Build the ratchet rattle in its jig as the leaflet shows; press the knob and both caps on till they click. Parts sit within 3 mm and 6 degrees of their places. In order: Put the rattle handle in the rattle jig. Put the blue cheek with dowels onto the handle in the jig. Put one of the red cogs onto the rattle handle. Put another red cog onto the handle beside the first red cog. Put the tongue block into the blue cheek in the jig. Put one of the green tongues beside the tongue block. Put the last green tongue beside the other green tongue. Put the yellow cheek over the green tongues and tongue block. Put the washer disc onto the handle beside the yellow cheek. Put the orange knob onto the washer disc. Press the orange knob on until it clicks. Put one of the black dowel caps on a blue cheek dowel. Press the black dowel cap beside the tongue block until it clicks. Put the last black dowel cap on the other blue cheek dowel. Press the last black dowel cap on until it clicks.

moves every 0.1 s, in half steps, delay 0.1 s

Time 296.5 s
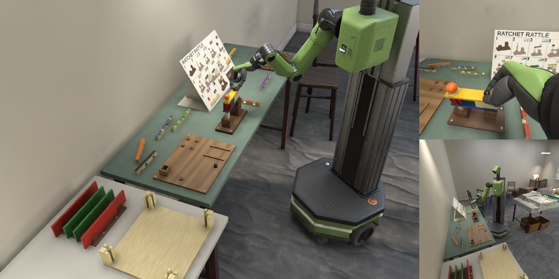C537 R524745667469584457417497555004t515533624i516560626m506544574r490540566e603752714

Rm500500497r500500497
Ri501492497m500500497r500500497
Rm500500497
Rm500500497r500500497
R502500500
R501496498i501492498m500500497r500501497
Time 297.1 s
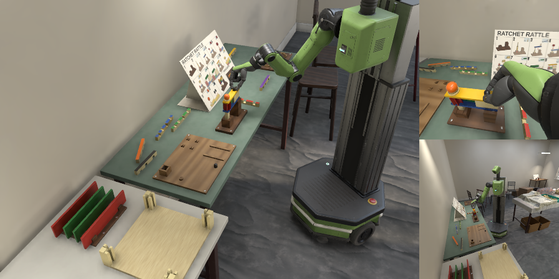C537 R524745667469584457416497555003t515534624i516560625m506544568r490540560e603752714

R500496498
hold
Rm500500497r500501498
R500500502
hold
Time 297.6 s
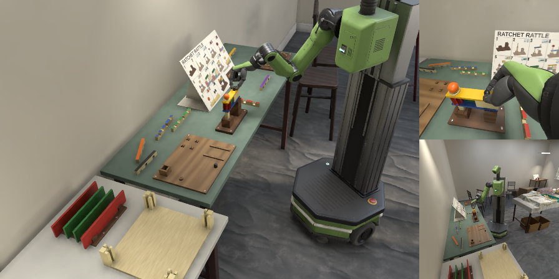C537 R524744667469584457417497555003t515534624i516560625m506544565r490542557e602752714

Rm500501498r500501499
R502502500
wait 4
R502504500
R501506498
R501506498
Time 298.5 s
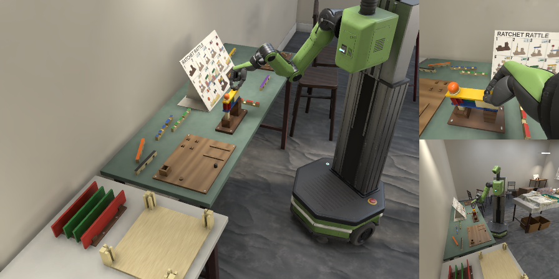C537 R525744667469584457417497555003t515534624i515560626m506545562r490543556e602752714

hold
hold
hold
R500502500t501504499i501496499
Rt501500500i500499500
Rt500498500i500502500
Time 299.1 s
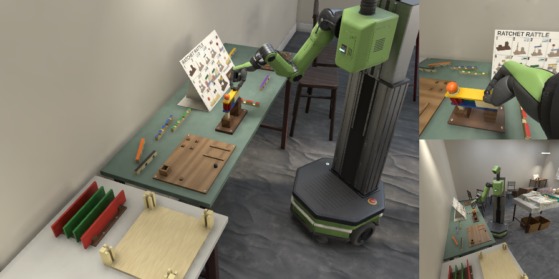C537 R525745667469584456416497555004t515534624i516560626m506545562r490543556e603752714

Rt500497500i500503500
Rt500496500i500504500
Rt500494500i499506500m500500502r500499502
Rm500497504r500498506
Rt500496500m500500506r500497507
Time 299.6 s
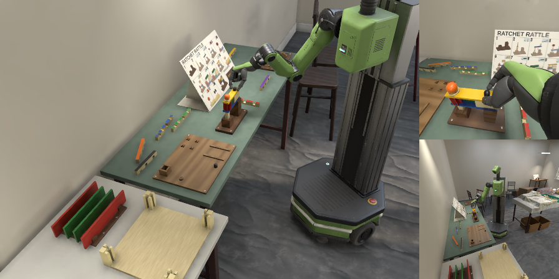C537 R525745667469584456416497555011t515529624i516565626m506545563r490543556e603752714

Rm500498505r500498506
Rm500500507r500499505
R502490500
R505470503502502501500m500501504
R508452506
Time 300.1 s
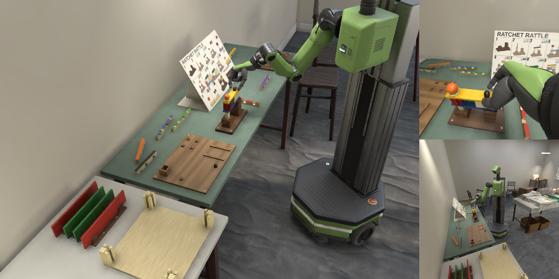C537 R525744667469584456417497555015t515526624i515568626m507543572r490540565e602752714

R508440506504504501500m500501502
R505452505
R502478501
R500496502
hold
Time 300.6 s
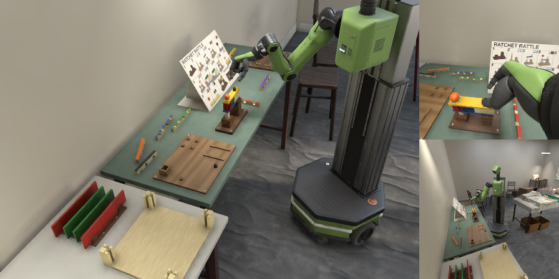C537 R526732668467585459418495557016t515526624i515568626m507544574r490540565e595749711

R500502500
B500500504
B500500517
B500500536
R499502496 B500500553
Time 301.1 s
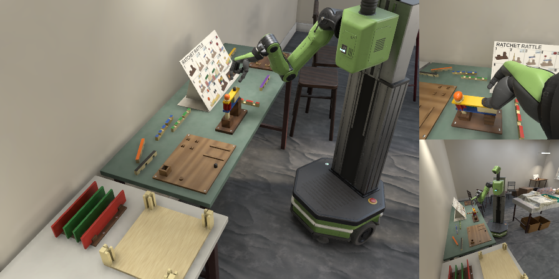C537 R526732666468585459417495555016t515526624i515568626m507544574r490540565e594749710

B500500561
B500500561
B500500553
B500500540
B500500522
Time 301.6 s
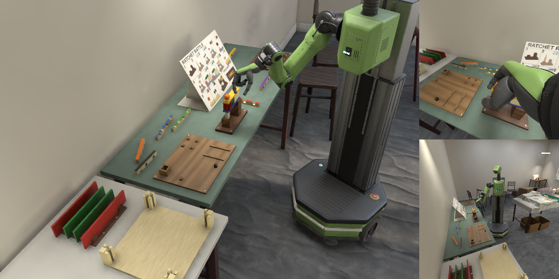C537 R530732633478585453407495536016t515526624i515568626m507544574r490540565e586749692

R500502502
hold
hold
hold
hold
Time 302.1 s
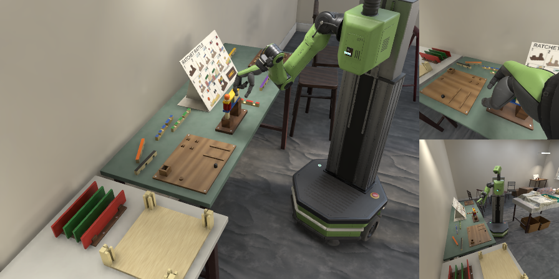C537 R530732630479585452406495534016t515526624i515568626m507544574r490540565e585749689

R484510486498498500500
R466520470498496500500
R453532451496494498500
R445540437494492498500
R443546433494490500500
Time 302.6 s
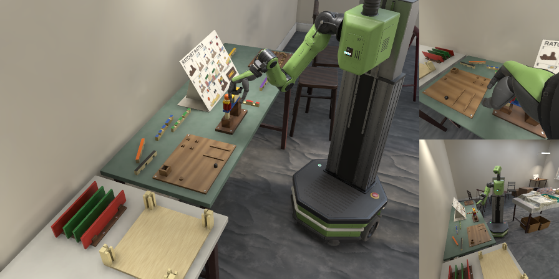C537 R524736624481585450405497531016t515526624i515568626m507544574r490540565e586749685

R447550431494490500500
R453554429492490500500
R457558427492490500500
R465562428494488500500
R471562428494488502500
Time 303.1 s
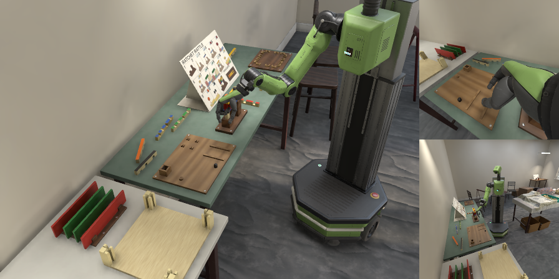C537 R510751603488582444402500521016t515526624i515568626m507544574r490540565e587749672

R479560430492490502500
R485556434492490502500
R493552440494490502500
R499546448496492502500
R503538458496494500500
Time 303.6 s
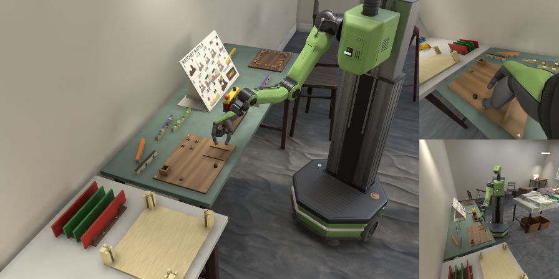C537 R506765585494578438401500511016t515526624i515568626m507544574r490540565e588747661

R502530466496494500500
R504522476
R502516484498498502500
R500508490498498502500
hold
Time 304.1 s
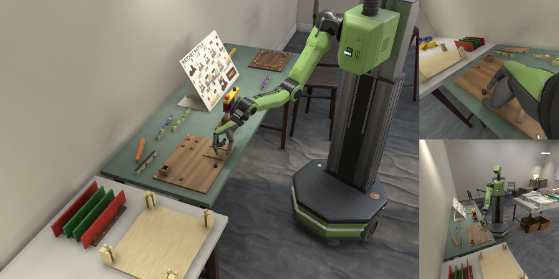C537 R507771577496577436400500507016t515526624i515568626m507544574r490540565e589745656

hold
hold
R486512492
R470522484
R464526480
R468526482
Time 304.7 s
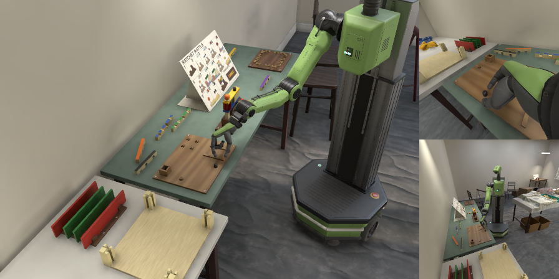C537 R504773575496577436400500506016t515526624i515568626m507544574r490540565e587743653

R480526486
R490528490
R496526494
R498522496
hold
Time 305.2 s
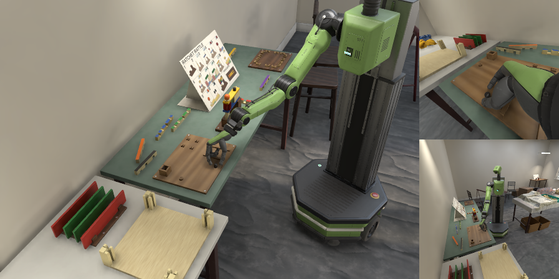C537 R499780571496577436400500506016t515526624i515568626m507544574r490540565e582737648

hold
hold
Rt500505500i501494500
hold
Rt500505500i501493500
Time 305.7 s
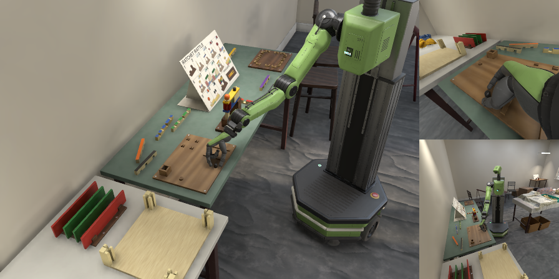C537 R499781571496577436400500506013t515528625i515566626m507544574r490540565e582736648

Rt500505500i500494500
Rt500504500i500494500
Rt500504500i501494500
Rt500502499i501496499
Rt500507498i501492497m500500498r500501499
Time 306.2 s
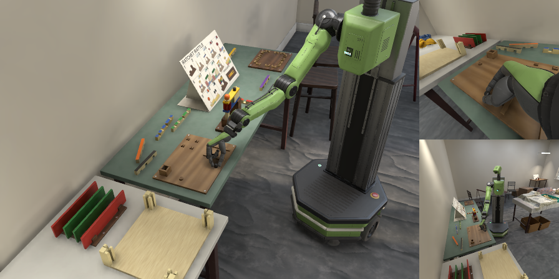C537 R499781571496577436400500506005t515532625i516559627m507544574r490540565e582736648

Rt501509497i501491496m500500497r500500497
Rt501510497
Rt501511497i501491497m500500497r500500497
Rt501510497m500500497r500500497
Rm500500497
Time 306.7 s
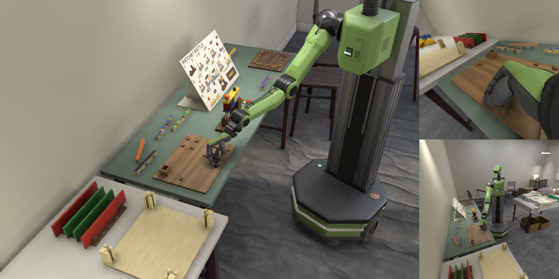C537 R499781571496577436400500506004t515533624i516558625m507544571r490540562e582736648

Rm500500497r500500497
hold
Rm500500497r500501497
hold
R500490500m500500497
R500476500m500500497r500501499
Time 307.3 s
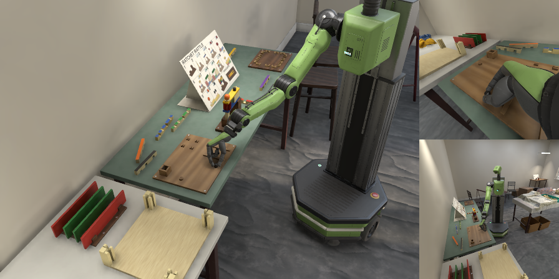C537 R499781571496577436400500506004t515533624i516559626m507544566r490541557e582736648

R500458500
R502446504
R504434516500504500500m500501499r500501499
R508426530500506498500
R515422540500506500500
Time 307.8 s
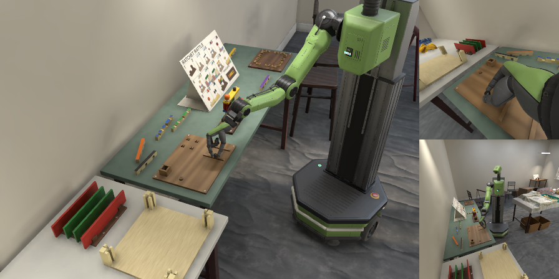C537 R499767574495577436400500508004t515533624i516559626m507545563r490542556e583738650

R523424544500506500500
R531428546500506500500
R537434545502504500500
R535446540502504500500
R532458532500504500500
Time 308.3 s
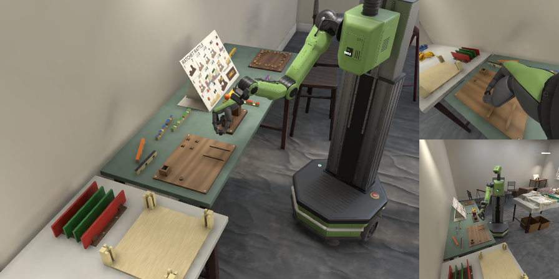C537 R506749585491577437401499513004t515533624i516559626m507545563r490543556e585744658

R520480516
hold
R502502498
hold
hold
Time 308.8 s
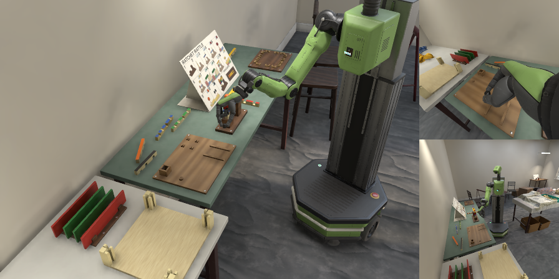C537 R510743590490577437401500515004t515533624i516559626m507545563r490543556e586745661

hold
hold
R498502498
hold
R500502498
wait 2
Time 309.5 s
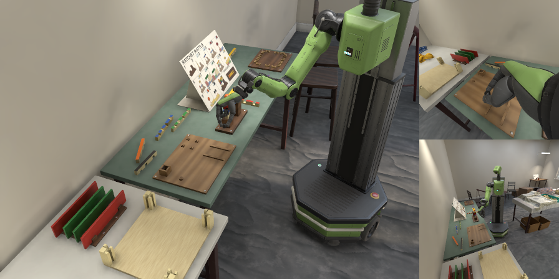C537 R510743589490577437401500515004t515533624i516559626m507545563r490543556e586745661

hold
B500500492
B500500476
R500502502 B500500459
R500502504 B500500445
R500502504 B500500436
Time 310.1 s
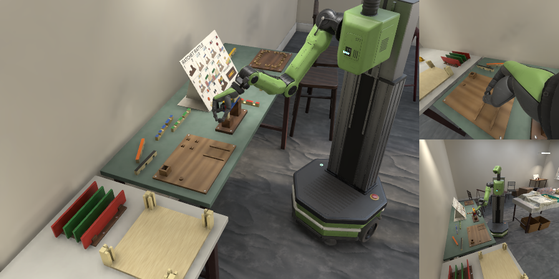C537 R504743603485577438403499523004t515533624i516559626m507545563r490543556e585745666

B500500430
B500500431
R500502500 B500500437
B500500447
B500500460
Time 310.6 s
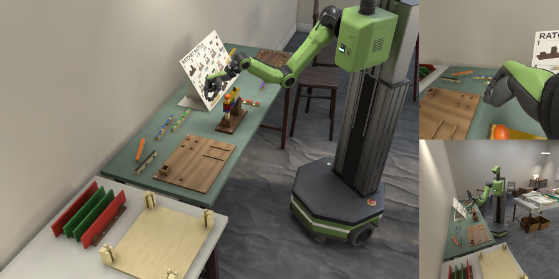C537 R494743647470577443411499546004t515533624i516559626m507545563r490543556e588745688

R499502498 B500500476
hold
R500502496
hold
hold
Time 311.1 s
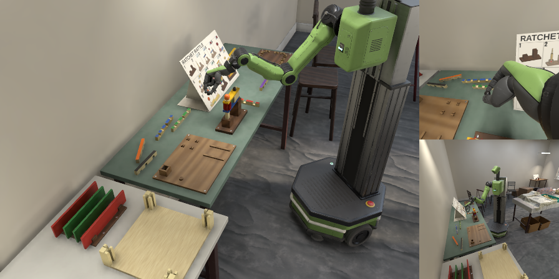C537 R493743657467577445414500551004t515533624i516559626m507545563r490543556e590745694

hold
R522494513500502500500
R547486527500504500500
R571480539501506502500
R583476542501506502500
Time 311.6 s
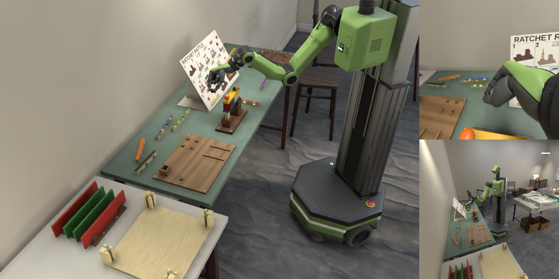C537 R498741659466577446415499553004t515533624i516559626m507545563r490543556e593747697

R588478538501506502500
R586480533502506499500
R577486526502504499500
R564492520
R546510512
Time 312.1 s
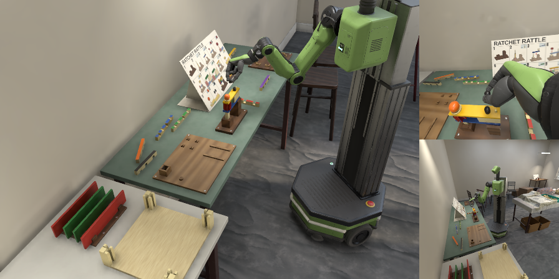C537 R520735670462577448418498557004t515533624i516559626m507545563r490543556e603753708

R529528508500500500500
R514532503
R504526500
R499516498499500498500
hold
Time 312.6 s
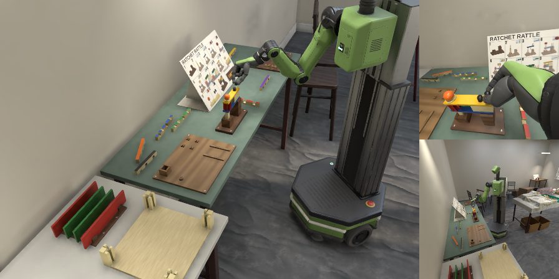C537 R527740672462577448418498557004t515533624i516559626m507545563r490543556e611756713

hold
hold
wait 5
R500510500501498502500
R502518499
R502520499501498502500
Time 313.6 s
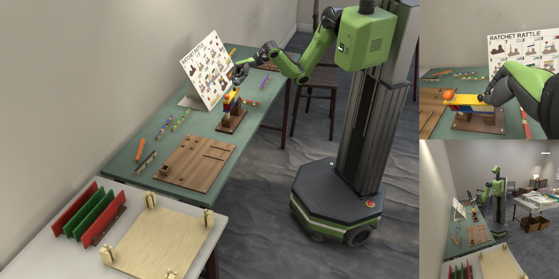C537 R526741672462577448418497557004t515533624i516559626m507545563r490543556e612756713

R500516500
R500512500
R500508500
hold
hold
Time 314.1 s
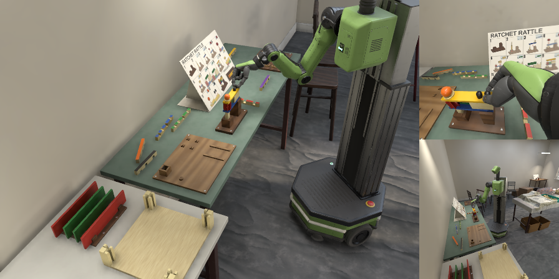C537 R527744672462576448417497556004t515533624i516559626m507545563r490543556e615757714

hold
Rt500504499i501495499
Rt499500500i500499500
Rt500498500i500501500
Rt500497500i499503500
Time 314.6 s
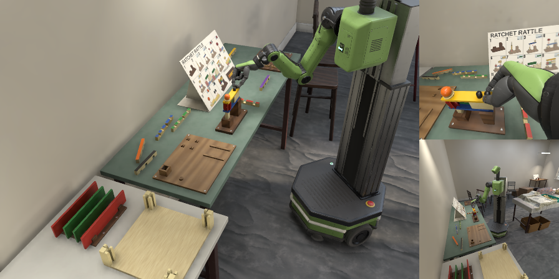C537 R527744672462576448417497556005t515532624i516559626m507545563r490543556e615757714

Rt500497500i499504500
Rt500496500i499506500m500500502r500499502
Rt500498500m500498507r500499505
Rm500499504r500499506
Rm499499507r500499506
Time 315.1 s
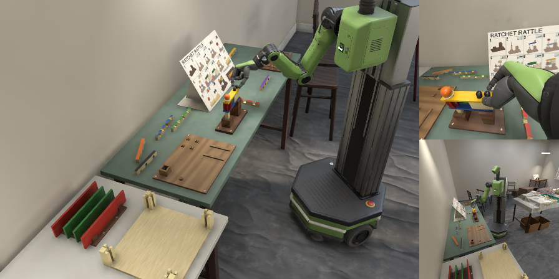C537 R527744672462576448417497556012t515528624i515565626m507545565r490542558e615757714

Rm499500505r500499505
R500498500i500499499m499500505r500499504
R501490497m500500502
R501486497t500505500i501493500m500500502
R501486497i501495500
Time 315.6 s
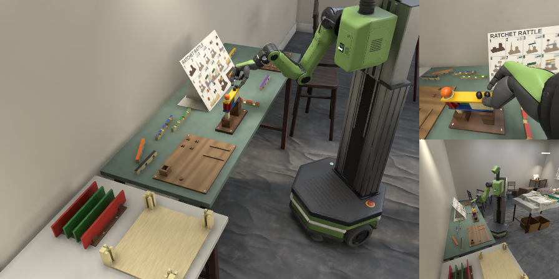C537 R527743672462576448417497556012t515528624i515566625m506544573r490540565e614756714

R500490500i501495500
Rt500503499i500495499
R500500500t501512496i502487495m500500498r500500498
Rt500504500i500496500m500500501r500500501
Rt500501501i500499501m500500501r500500501
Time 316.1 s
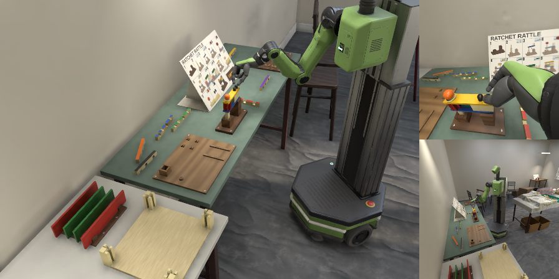C537 R527740672462576448417496556000t515535623i516556624m506544574r490540565e612756713

Rt499498502m500500501
Rt500502501i500498501
Rt500504500i501496500
Rt500505500i501495500
hold
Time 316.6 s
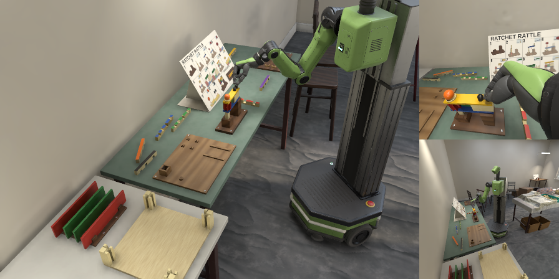C537 R527740672461576448417496556000t515539624i517553626m506544574r490540566e612756713

R500506500t501513496i502486495m500500498r500500498
R500510500t503528487i505471486m500500497r500500497
R500512500t502522491i504478490m500500497
R500514500t502518493i503482492m500500497r500500497
R500516500t501512496i502488496m500500497r500500497
